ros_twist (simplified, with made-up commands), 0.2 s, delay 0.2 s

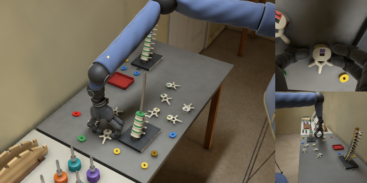R 857 -41 7, -15 3 -99, -97 18 15, 48, tips 0 -36 158, 15 34 160, -15 34 160. Base. Camera 597 1093 1183, 8 -78 -62, -99 -11 0

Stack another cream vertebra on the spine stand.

twist: {linear: {x: 0.000, y: 0.000, z: 0.000}, angular: {x: 0.00, y: 0.00, z: 0.00}}
gripper: {position: 0.030}
thumb: {thumb_x: 0.000, thumb_y: -0.021, thumb_z: 0.001}
index: {index_x: 0.000, index_y: 0.018, index_z: 0.000}
middle: {middle_x: 0.000, middle_y: 0.018, middle_z: 0.000}
cmd_vel: {linear: {x: 0.000, y: 0.000}, angular: {z: 0.00}}
